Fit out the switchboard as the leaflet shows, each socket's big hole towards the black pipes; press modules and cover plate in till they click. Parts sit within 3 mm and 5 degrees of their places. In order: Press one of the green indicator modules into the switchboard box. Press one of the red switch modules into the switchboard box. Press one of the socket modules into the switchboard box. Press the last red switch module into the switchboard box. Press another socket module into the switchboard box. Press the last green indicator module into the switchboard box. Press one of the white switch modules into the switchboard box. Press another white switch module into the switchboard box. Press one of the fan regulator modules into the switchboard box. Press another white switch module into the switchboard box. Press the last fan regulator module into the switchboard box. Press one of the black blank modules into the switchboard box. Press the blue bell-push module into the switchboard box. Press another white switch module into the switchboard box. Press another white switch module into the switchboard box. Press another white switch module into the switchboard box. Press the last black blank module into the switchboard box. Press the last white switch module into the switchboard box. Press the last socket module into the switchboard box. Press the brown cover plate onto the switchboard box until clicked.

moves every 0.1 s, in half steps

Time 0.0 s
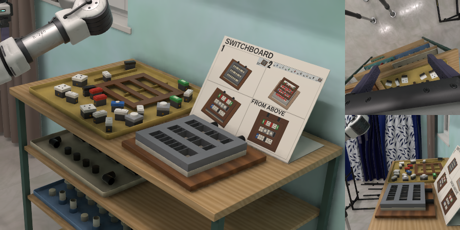C525 R377640661501600500444501583110e453599617

hold
B503502502
B510509508
B520518515
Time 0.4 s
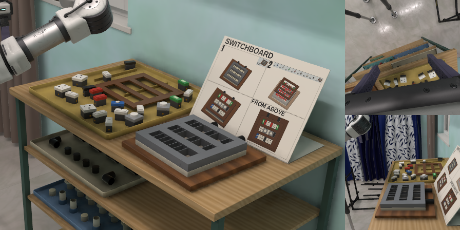C525 R376639664501600500443501582110e453599620

B529526522
B537533528
B541537532
B543539534
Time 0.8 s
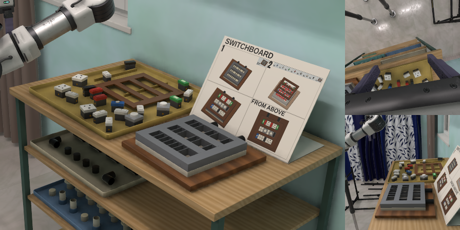C525 R372640689501600500436501577110e452599648

B543539533
B540537531
B535531527
B527524521
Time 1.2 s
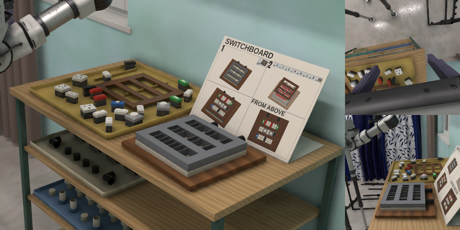C525 R364640714501600499430501571110e448599681

B518516514
hold
hold
hold
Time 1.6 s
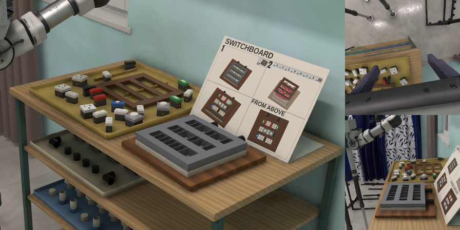C525 R363640718501600500429501570110e446599690

hold
hold
hold
hold
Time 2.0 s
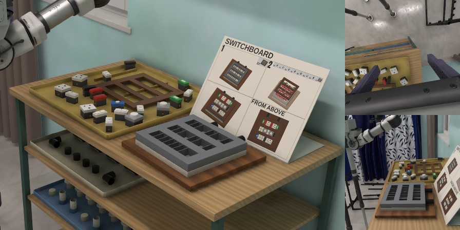C525 R363640718501600500429501570110e446599690

R510502499500500500460
R521506500500500500460
R541512500500500500460
R561518501500502500500
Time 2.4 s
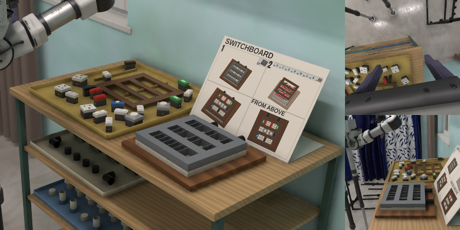C525 R369641718501600500429501570090e449602687

R582524501500502500460e550540439
R596528499500502500500e554526408
R605532499e546520399
R606532501501502499500e536508391
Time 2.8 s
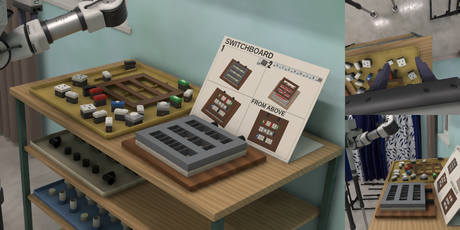C525 R389647718500600500430500571057e460609670

R606532501e530518399
R608530499e521514402
R606530501500502500500e513510410
R606530501e509518424
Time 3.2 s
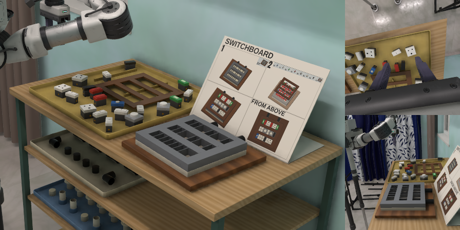C525 R411654718500600500430500572057e464612649

R606530501499502499500e506512427
R608532499e499500433
R606532498500502497500e500510443
R605532499501504499500e502526455
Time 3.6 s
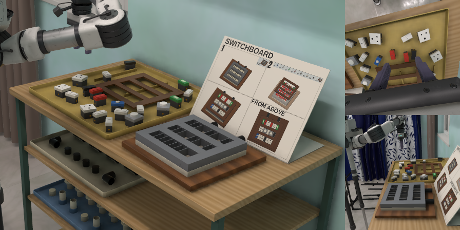C525 R433661718500600500431500572057e465614636

R606532501e503532465
R606530501e503530473
R606530501e502526479
R605532499500502500500e502526485
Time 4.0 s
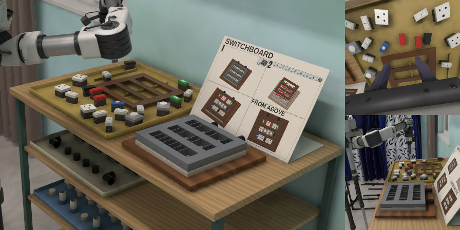C525 R456667718500600500432500573057e465621630

R606532501e502522490
R606532501
R605532502500502497500
R603534500
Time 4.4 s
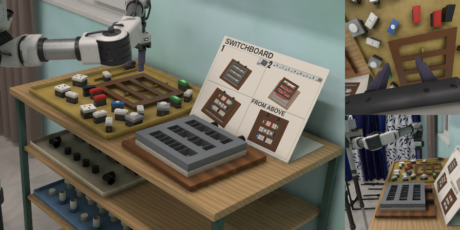C525 R478674717500600500433500574057e466626629

R602536502500502500500
R602536502e505514523
R600538503501502499500
R595540503501502499500
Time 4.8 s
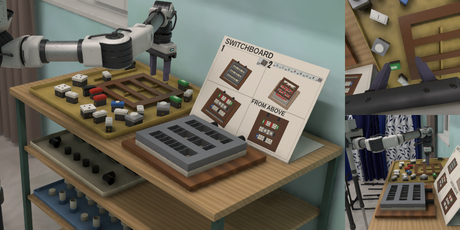C525 R500681717500600500434500575057e467629633

R582540501
R565534503
R544524503500502497500
R525516504
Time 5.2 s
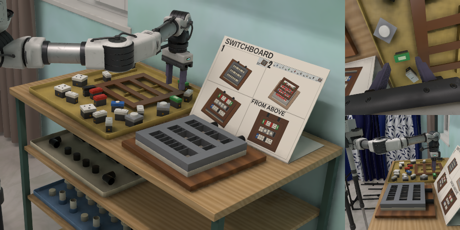C525 R512688717500600500435500576057e468634639

R511508503
R503502503500500500500
hold
hold
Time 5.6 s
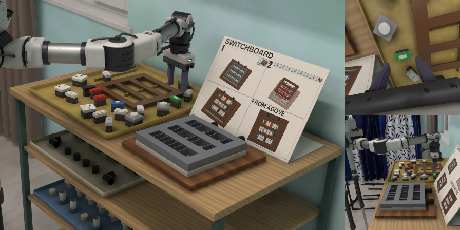C525 R513688717500600500435500576057e468634640

R500506500
R500512500
R500526500
R500536503e500510500
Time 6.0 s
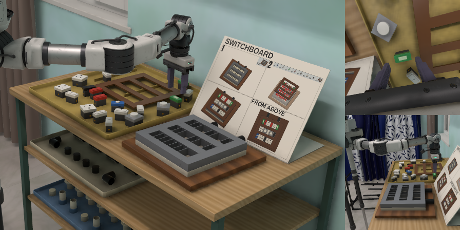C525 R513692717500600500435500576057e468636640

R500542503
R500540500
R500530500
R500518500
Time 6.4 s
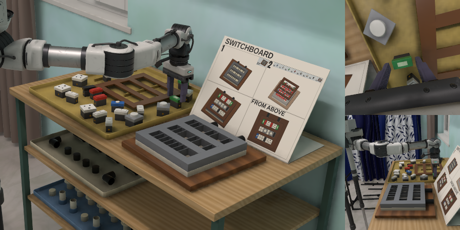C525 R513699718500600500435500576057e468639640

R500510500
hold
hold
R500498500500498500460
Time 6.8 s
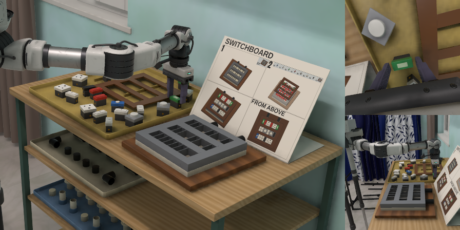C525 R513700718500600500434500576057e468640640

R500498500500498500460
R500500500500500500460
hold
R500500500500500500460
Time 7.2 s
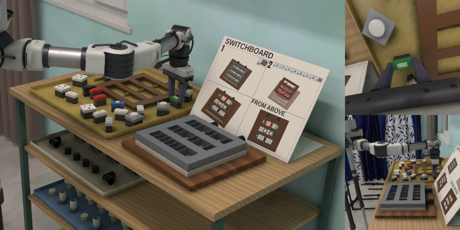C525 R513700718500600500434500575043e468640640

R500500500500500500490
R500498500500500500490
R500490500500500500490
R500478500
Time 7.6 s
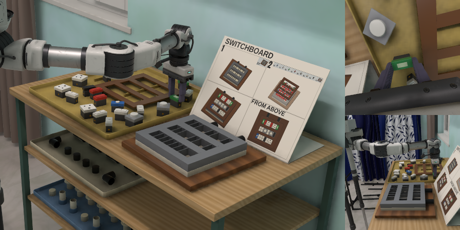C525 R513699718500600500434500575043e468639640

R500460500
R500442500
R500432497500492500500e500462500
R502432493500484500500e497458494
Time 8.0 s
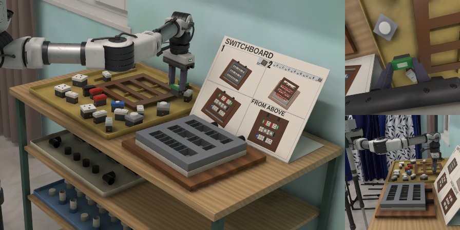C525 R513687717500600500431500573043e468634640

R503438486500476500500
R505446476500468500500
R506456465500464500500
R508464455500464500500
